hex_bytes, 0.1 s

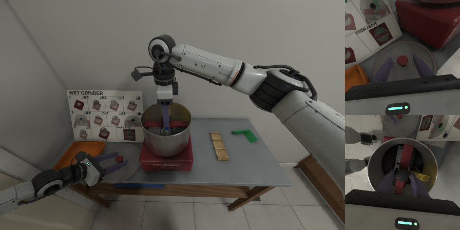R -25 332 351, 0 100 0, -5 0 100, 52. L -267 554 291, 46 63 63, 81 0 -59, 70. Base. Camera 582, 0 66 75, 100 0 0

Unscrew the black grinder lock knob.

800800800800800800C0C800800800800800800740800800800
